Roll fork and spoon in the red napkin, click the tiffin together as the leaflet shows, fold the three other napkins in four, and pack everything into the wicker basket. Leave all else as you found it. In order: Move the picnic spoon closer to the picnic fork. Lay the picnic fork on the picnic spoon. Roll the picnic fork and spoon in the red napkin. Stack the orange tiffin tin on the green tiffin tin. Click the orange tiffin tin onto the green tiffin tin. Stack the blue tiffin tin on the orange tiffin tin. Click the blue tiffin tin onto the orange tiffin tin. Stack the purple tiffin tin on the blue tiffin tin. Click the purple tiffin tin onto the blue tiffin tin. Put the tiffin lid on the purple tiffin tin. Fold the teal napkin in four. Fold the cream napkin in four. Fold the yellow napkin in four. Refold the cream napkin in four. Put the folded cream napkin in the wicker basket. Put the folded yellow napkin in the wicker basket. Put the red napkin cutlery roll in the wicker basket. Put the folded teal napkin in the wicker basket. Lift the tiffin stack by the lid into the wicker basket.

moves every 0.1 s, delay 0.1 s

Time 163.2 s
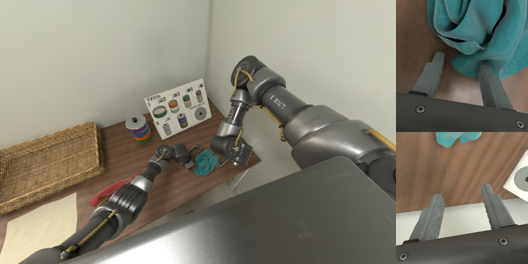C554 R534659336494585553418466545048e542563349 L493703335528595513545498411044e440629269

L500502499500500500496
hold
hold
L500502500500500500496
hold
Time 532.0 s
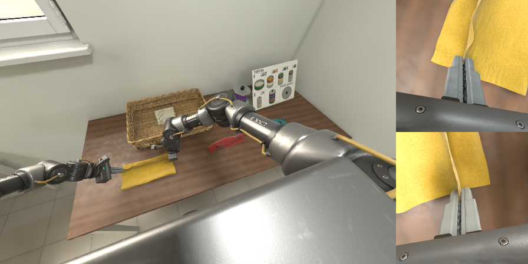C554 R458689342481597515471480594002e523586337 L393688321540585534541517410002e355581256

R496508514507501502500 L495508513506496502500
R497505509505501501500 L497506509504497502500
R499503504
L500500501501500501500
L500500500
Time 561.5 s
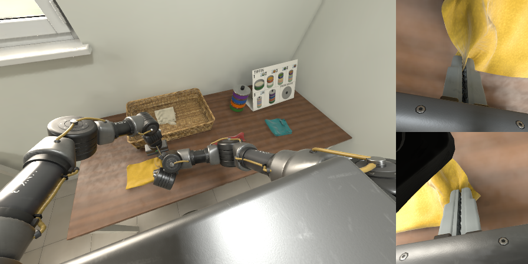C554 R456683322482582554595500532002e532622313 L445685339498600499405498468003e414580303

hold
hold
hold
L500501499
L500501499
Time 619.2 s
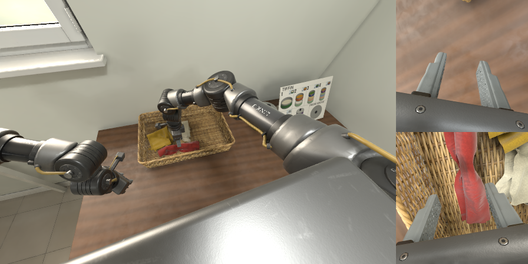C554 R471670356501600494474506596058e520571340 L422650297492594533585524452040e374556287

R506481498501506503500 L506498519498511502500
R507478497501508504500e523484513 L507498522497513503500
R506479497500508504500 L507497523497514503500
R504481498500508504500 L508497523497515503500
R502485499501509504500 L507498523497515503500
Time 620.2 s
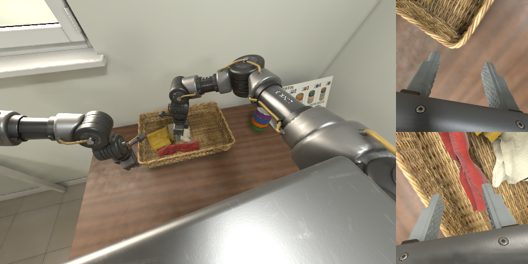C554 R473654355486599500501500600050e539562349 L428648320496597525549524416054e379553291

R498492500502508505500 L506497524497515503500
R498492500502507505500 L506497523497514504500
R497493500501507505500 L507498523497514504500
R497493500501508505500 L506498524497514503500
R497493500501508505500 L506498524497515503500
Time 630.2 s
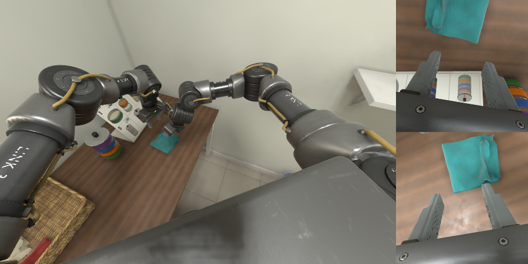C554 R462643356458587526554500584050e550568349 L441644369489599507445500416054e431550310

R503499499 B504499521
B502499508
L503499500
R502499500
L501500500
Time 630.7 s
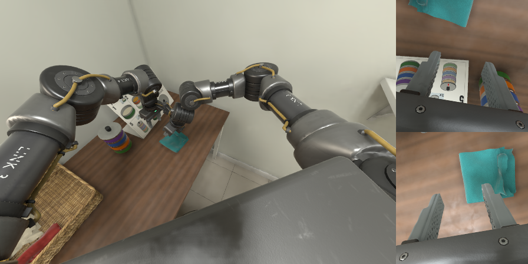C554 R462643356458587527554500584050e550568350 L442644370489599508445500416054e431551310

hold
hold
hold
hold
hold
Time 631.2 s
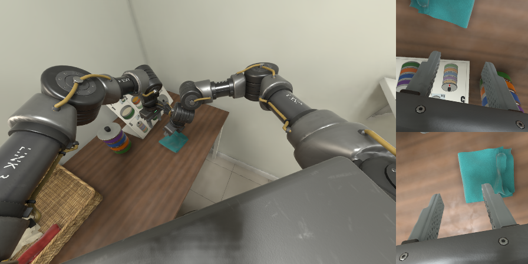C554 R462643356458587526554500584050e551568349 L442644370489599508445500416054e431551310

hold
R500503500e500504500 L500504500e500504500
R500510500e500510500 L500510500e500510500
R500517500e500516500 L500516500e500516500
R500522500e500521500 L500521500e500521500
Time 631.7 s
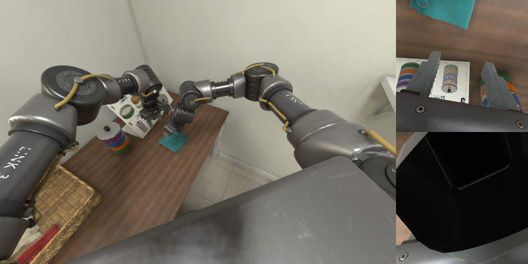C554 R462643356458587527554500584050e550568350 L442644370489599508445500416054e431551310

R500526500e500526499 L500527500e501526500
R500526500e500525499 L500526500e501526500
R500522500e500522500 L500522500e500522500
R500521499e500522500 L500521499e500521500
R500520499e500521500 L500520499e500520500
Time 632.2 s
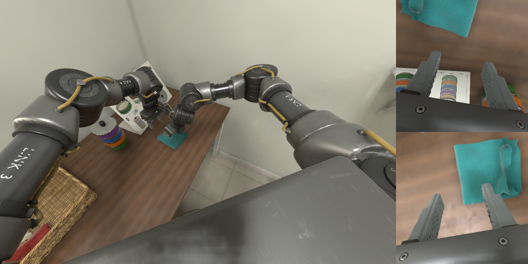C554 R462645356458587526554500584050e550569349 L442646370489599507445500416054e431552310

R500519500e500519500 L500519500e500519500
R500519500e500519500 L500519500e500519500
R500518500e500519500 L500519500e500519500
R500519500e500519500 L500519500e500519500
R500519500e500519500 L500518500e500519500
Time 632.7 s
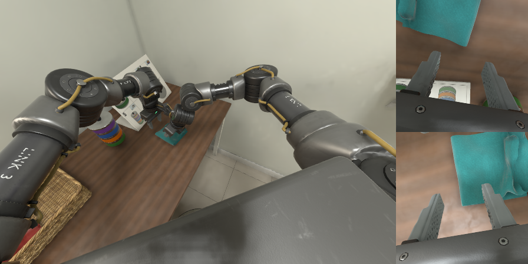C554 R462645356458587526554500584050e550569349 L442646370489599507445500416054e431552310

R500519500e500519500 L500518500e500519500
R500516500e500517500 L500516500e499517500
R500511500e500513501 L500512500e498513500
hold
R500500499
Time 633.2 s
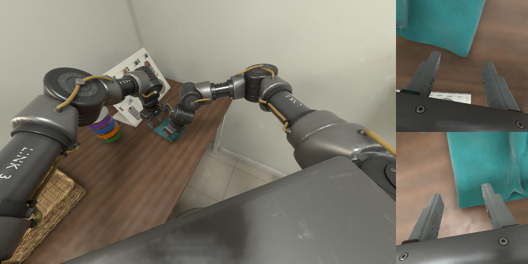C554 R462644356458587526554500584050e550568349 L442645370489599508445500416054e431551310

hold
hold
hold
R501507501501500499497 L500507502501500499495
R502513502503500499500 L499513503502499498500e495514500
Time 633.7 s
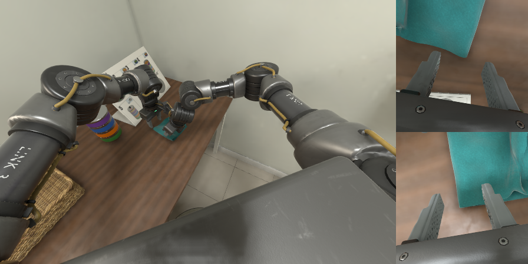C554 R462643356458587527554500584050e550568350 L442644370489599508445500416054e431551310

R502519502504500498500 L498519504502499496500e493520499
R502522502504500498500 L498522504502499496500
R502524501503500498500 L500524503502500497500
R501523500 L501524502502500498500
R501519500 L501519501
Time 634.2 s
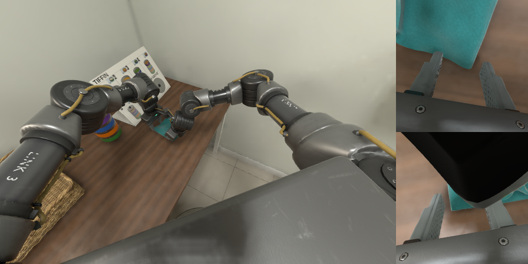C554 R464653357461587531554494584047e549574348 L441654372494599511446506416049e429560310

R501514499 L500514500e505517498
R500507500 L500507500e504511500
hold
hold
hold
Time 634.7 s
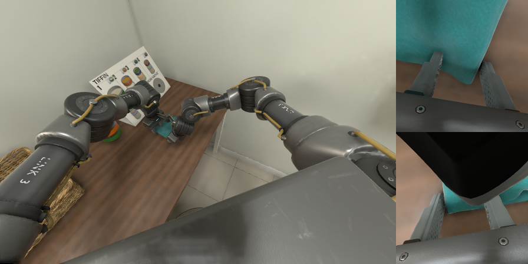C554 R464659357461587532554493584047e549578347 L441660372495599512446507416049e431566309

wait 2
R500501500 L500501500
R499502500 L500502500
R499502500 L500502500
R499501500 L500502500
R499501501
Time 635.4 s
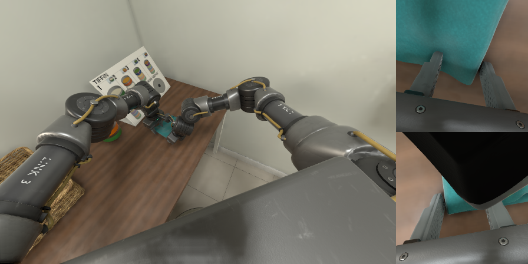C554 R463660357461587532554493584047e549579347 L441661372495599512446507416049e431567309

R499502501
hold
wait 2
R500502502501500500495 L500502501500500500495
R500502503 L501502502
R501502504 L502502503
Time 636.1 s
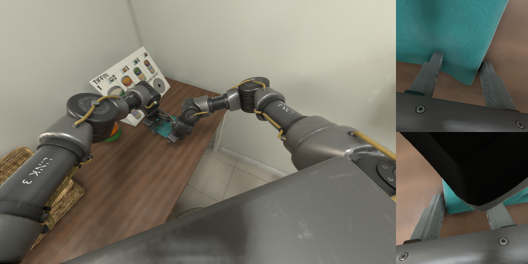C554 R463660357461586532554493584047e549579347 L441661372495599512446507416049e432567309

R502502504500500500495 L502502503500500499495
R502502505 L502502504
R502502505500500500495 L502502504500500500495
R502502505 L503502505
R502502504501501499495 L503502505500500500495
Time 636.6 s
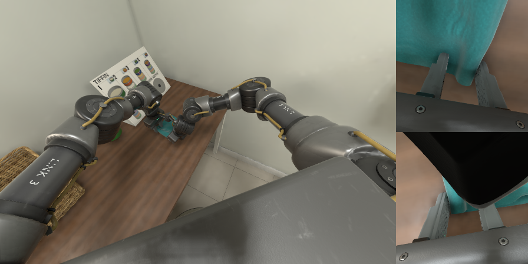C554 R464660358460586531553494584033e550579347 L442661373495599511447507416035e436568309

R502502504 L502502504
R502502504500500500495 L501502503501500500495
R502502504 L501502503
R502502503500500500495 L501502503500500500495
R502502503 L502502503
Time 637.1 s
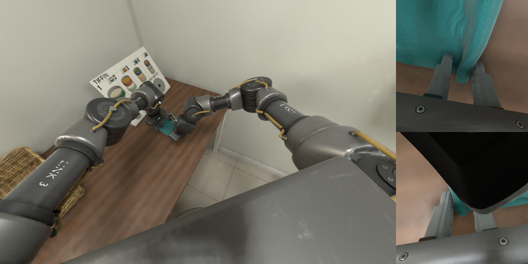C554 R465660360461586532554493584024e551579347 L443661375495599512447507416025e440570309

R502503503500500499495 L501502503500500500495
R502503503 L501502503
R502503503499500500496 L501502502500500501495
R503503503 L501502502
R502503502500500500497 L501503502499500500496
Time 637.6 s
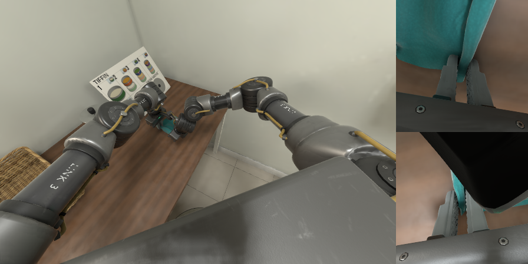C554 R465660361461586532554493584012e551578348 L444661376495599512447507416013e444572308

hold
R500503500500500499497 L499502500500500500497
L499503500500500500497
R500503501499500499497 L499503500500500500497
L500502500500500500505
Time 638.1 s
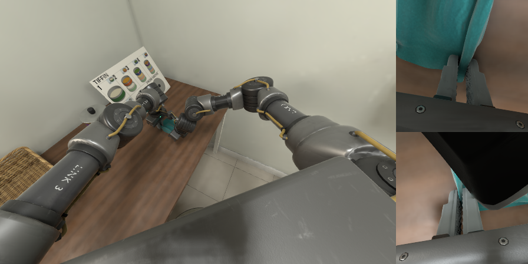C554 R466660362461586532554493584005e552578347 L444661377495599511447507416012e445573307

R500503500
R500503500500500500500
hold
R500503500500500500505
hold
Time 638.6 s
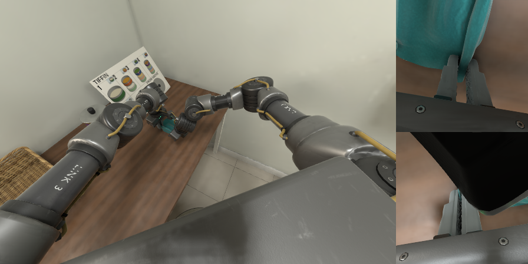C554 R466660362461586532554493584003e552578347 L444661377495599512446507416012e445573308

hold
hold
L499503500500500500490
hold
hold
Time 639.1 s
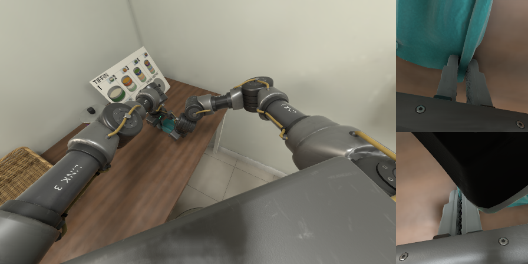C554 R465660362461586533554493584003e552579347 L444661377495599512446508416012e445573308

L499503500499500501495
L499503500499500501495
L499503499500500500495
hold
hold
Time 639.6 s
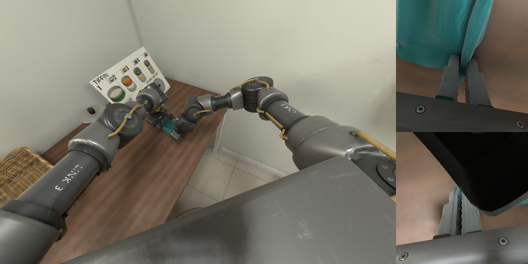C554 R465660362461586533554493584003e551579347 L444661377495599512446508416010e445573307

hold
hold
L500501501500500500500 B500500500
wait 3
L500501501
hold
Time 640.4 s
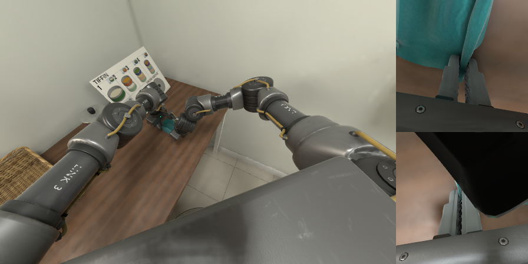C554 R466660362461586533554493584003e552578347 L444661377495599512446508416010e445573307

hold
L499501500
hold
L499501500500500500523
hold
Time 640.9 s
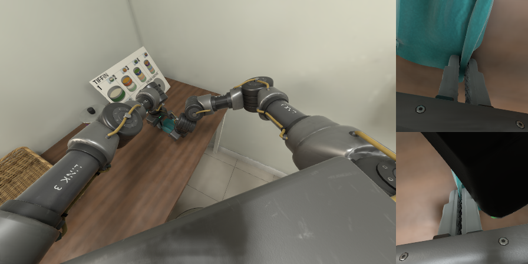C554 R465660362461586533554493584003e552578347 L445661377495599512446508416009e445573307

hold
hold
hold
hold
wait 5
L500502501500500500495
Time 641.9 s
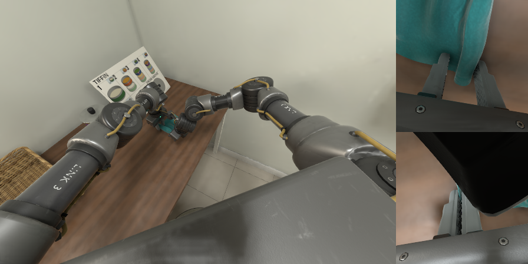C554 R466660362461586532554493584003e552578347 L444661377495599512446508416032e445573307

hold
L500501502e502501500
L501501502499499500500e499498500
L502500502499500500495
L502500501500500500500
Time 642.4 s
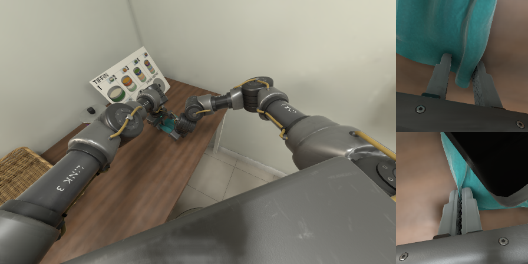C554 R466660362461586533554493584003e552578347 L445661378495599511447507416023e445573307

L501500501500500500495
hold
L500500500500500500495
hold
L500501500500500500496
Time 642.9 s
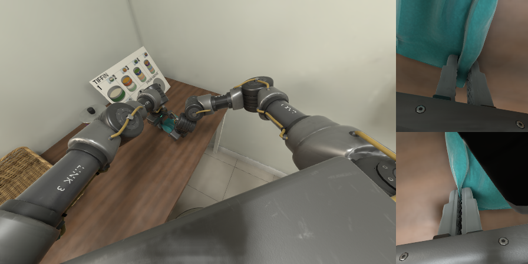C554 R466660362461586532554493584003e552578347 L445661378495599511447507416013e446573307

hold
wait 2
L500500501500500500497
L500501501500500500520
L499502500501502500500
L500501499503504500500
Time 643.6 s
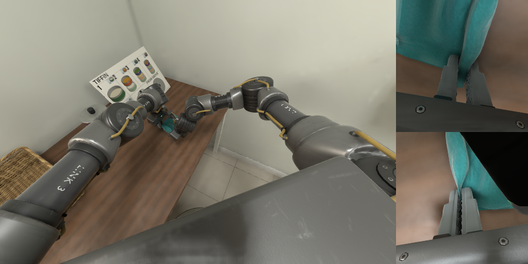C554 R466660362461586532554493584003e552578347 L445661378495599511447507416018e446573307

L500501497503504499500
L501499497503504499500
L504499496502502499500
L507499495
L508500494500500500500
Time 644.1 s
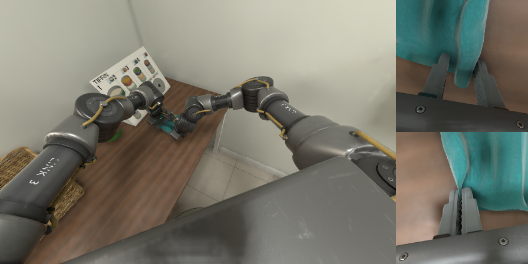C554 R466660362461586533554493584003e552578347 L446660376497599517441512420032e435566309

L506500495
L504500497
hold
hold
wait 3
L499502501
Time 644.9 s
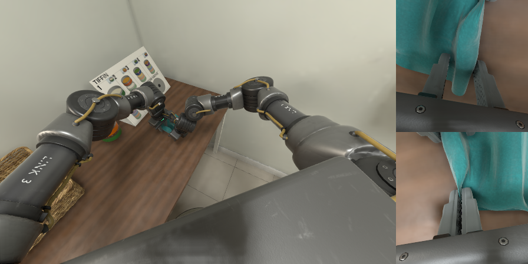C554 R466660362461586532554493584003e552578347 L449660374497599517441512420032e433565309

hold
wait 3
L500501500500500500497
hold
hold
L500500501500500500497
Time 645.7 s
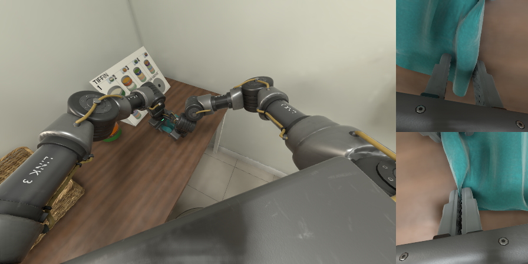C554 R466660362461586533554493584003e552578347 L449661374497598517441512420029e433565309

hold
L500501501500500500497
hold
L500500500500500500497
hold
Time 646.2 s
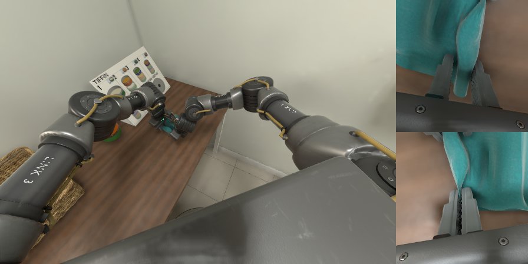C554 R466660362461586533554493584003e552578347 L449661374497598517441512420023e433566309

L499500500500500500497
hold
L500501501500500500497
hold
L500501500500500500497
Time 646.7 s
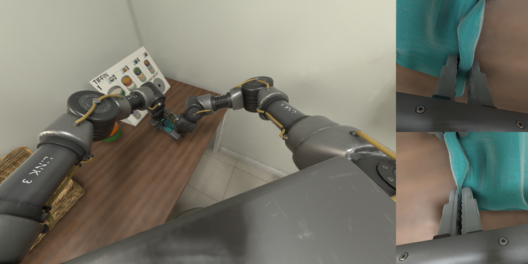C554 R466660362461586533554493584003e552578347 L449661374497598517441512420014e433565309

hold
hold
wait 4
L499500501
hold
L498500502
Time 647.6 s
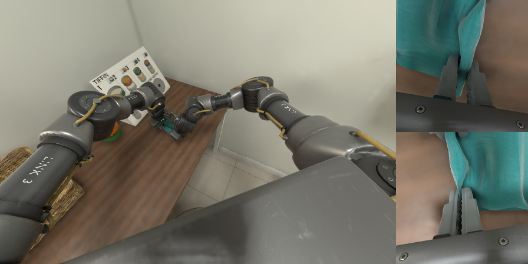C554 R466660362461586533554493584003e552578347 L449661374497598517441512420012e433565309

L497500502
L497500502
L497500502
L498500502
L497500502
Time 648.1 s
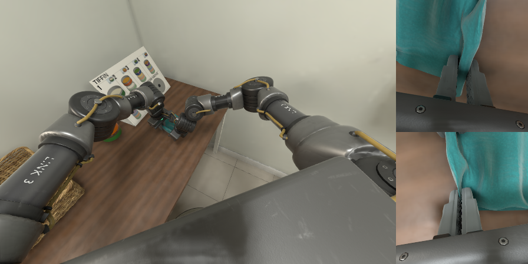C554 R465660362461586533554493584003e552578347 L448661375497598517441512420012e433566309

L497500502500500500496
L497500502500500500509
L497500502
L497499502500500500497
L498499501500499500497
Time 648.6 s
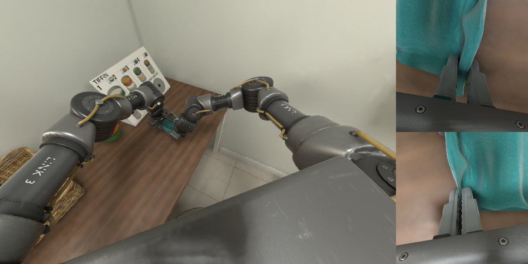C554 R465660362460586533554493584003e552578347 L447660376497599517441512420013e434566309

L498500501
hold
hold
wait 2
L498500502500500500496
L497500502500500500509
